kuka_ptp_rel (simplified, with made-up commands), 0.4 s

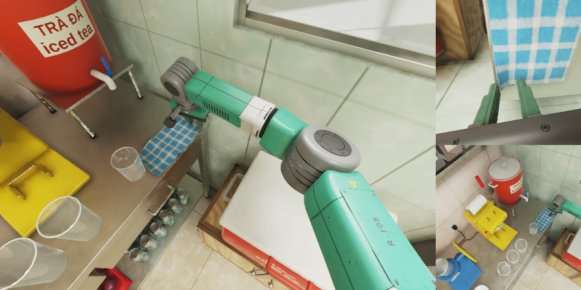R joints 66 77 -80 65 62 -89 77, 534 -401 812, 7 -21 -97, 98 18 3, 27. Torso joints 23. Base. Camera 237 -61 1326, 29 -48 -83, -85 -52 0

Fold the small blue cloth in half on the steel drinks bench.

PTP_REL {A1 -1.95, A2 4.04, A3 1.87, A4 -1.67, A5 7.17, A6 -3.45, A7 -15.41}
GRIP(57.1)
